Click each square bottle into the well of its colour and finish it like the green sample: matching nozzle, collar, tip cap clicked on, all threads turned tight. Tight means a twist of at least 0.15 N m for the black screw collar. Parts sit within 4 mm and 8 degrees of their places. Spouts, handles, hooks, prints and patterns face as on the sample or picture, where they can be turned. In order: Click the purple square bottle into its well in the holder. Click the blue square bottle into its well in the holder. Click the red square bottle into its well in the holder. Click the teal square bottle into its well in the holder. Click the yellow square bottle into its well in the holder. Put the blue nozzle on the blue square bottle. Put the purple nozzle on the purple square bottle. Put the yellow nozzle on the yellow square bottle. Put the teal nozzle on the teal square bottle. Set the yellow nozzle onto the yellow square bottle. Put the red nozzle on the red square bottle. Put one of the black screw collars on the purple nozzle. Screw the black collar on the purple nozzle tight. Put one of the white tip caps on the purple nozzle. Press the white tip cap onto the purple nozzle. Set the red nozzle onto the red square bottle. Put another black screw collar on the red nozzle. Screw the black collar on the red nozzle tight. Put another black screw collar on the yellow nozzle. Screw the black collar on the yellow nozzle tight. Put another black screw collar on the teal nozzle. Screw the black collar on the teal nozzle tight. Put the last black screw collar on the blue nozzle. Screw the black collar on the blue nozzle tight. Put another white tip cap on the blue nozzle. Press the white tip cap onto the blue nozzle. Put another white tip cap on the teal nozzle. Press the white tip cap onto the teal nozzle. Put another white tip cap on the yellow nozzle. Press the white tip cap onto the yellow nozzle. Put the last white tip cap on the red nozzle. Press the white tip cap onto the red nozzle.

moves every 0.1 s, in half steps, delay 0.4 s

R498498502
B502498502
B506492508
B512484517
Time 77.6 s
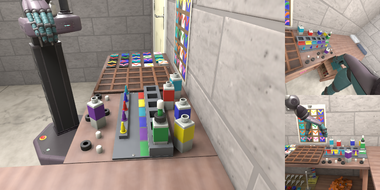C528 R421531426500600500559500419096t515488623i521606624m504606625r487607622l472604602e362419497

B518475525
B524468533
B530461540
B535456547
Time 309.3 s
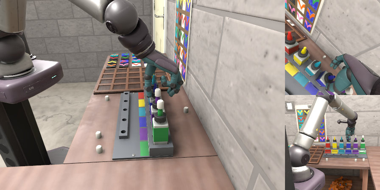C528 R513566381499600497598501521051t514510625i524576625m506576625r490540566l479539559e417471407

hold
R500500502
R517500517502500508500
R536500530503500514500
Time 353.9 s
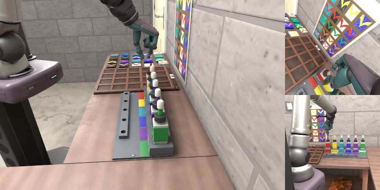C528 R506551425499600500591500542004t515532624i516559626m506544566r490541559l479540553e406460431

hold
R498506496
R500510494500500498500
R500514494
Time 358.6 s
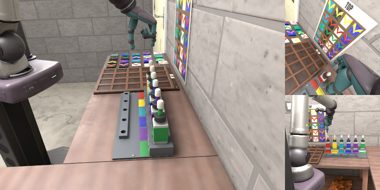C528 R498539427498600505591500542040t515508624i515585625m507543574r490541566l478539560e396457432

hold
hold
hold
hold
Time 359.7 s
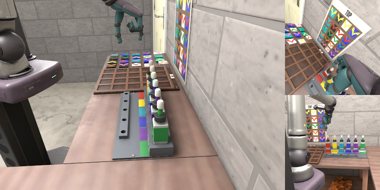C528 R491536426497600505591500542039t515509625i515585625m507543574r490541566l478539560e389455433

done
